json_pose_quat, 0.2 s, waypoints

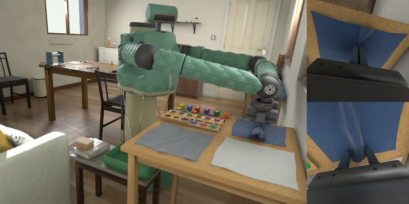R 964 -96 774, 0 0 -100, 88 47 0, 44. L 891 44 773, 0 0 -100, 88 47 0, 2. Base. Camera 1428 -952 1151, -79 55 -28, 56 83 5
{"right": {"position": [0.964, -0.096, 0.774], "rotation": [0.002, 0.516, 0.856, -0.001], "gripper": 0.044}, "left": {"position": [0.891, 0.044, 0.773], "rotation": [0.001, 0.516, 0.857, 0.000], "gripper": 0.002}, "base": [0.000, 0.000, 0.000]}

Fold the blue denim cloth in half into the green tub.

{"right": {"position": [0.964, -0.097, 0.771], "rotation": [0.001, 0.516, 0.856, -0.001], "gripper": 0.039}, "left": {"position": [0.891, 0.045, 0.771], "rotation": [0.000, 0.516, 0.856, 0.000], "gripper": 0.000}}
